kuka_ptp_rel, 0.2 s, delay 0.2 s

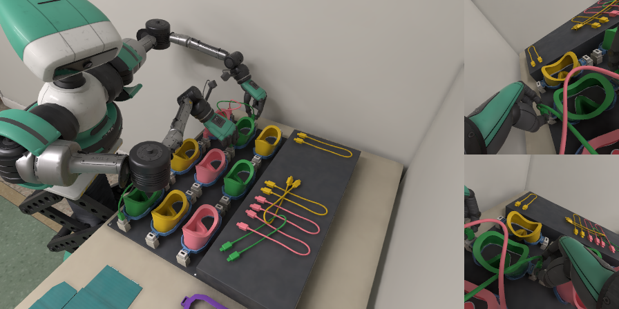R joints 94 -10 -93 89 42 -93 120, 450 220 14, 10 25 -96, 96 -29 3, 3, tips 15 34 124, 16 60 125, 7 45 63, -10 43 56, -22 41 51. L joints 90 93 -86 109 94 -45 3, 499 392 16, -2 -13 -99, -98 22 -1, 3, tips 14 -35 124, 16 -60 125, 7 -45 62, -10 -43 56, -22 -42 51. Torso joints 179. Base. Camera 669 -616 740, -18 72 -67, 97 25 0

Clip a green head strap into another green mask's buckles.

R: PTP_REL {A1 -0.03, A2 -0.28, A3 -0.31, A4 -0.25, A5 -0.22, A6 -0.46, A7 0.37}
R: GRIP(0.0)
R: SET_thumb({thumb_x 1.2, thumb_y 5.2, thumb_z -2.6})
R: SET_index({index_x 1.4, index_y -6.1, index_z -4.1})
L: PTP_REL {A1 -0.18, A2 0.11, A3 -0.12, A4 0.29, A5 -0.78, A6 0.58, A7 0.98}
L: GRIP(0.0)
L: SET_thumb({thumb_x 1.0, thumb_y -6.2, thumb_z -3.1})
L: SET_index({index_x 1.1, index_y 6.1, index_z -3.9})
L: SET_middle({middle_x 0.0, middle_y 0.0, middle_z 1.1})
